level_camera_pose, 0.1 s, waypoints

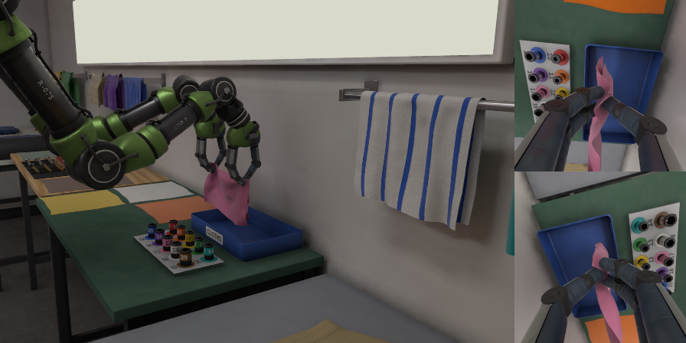R -34 284 1219, 0 100 0, -90 0 -43, 0, tips 0 -3 145, 12 7 147, -12 6 147. L -133 284 1374, 0 100 0, 84 0 54, 0, tips 0 9 145, 12 -3 147, -12 -3 147. Base. Camera 487, 0 21 98, 100 0 0
R491571555500600500410500457000t500500500i500500500m500500500 L467571593500600500584500554000t500500500i500500500m500500500 B500500500

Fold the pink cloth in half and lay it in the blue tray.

R491574555500600500409500458000t500525484i500480490m500479489 L467574593500600500584500554000t500474485i500520488m500522488 B500499500
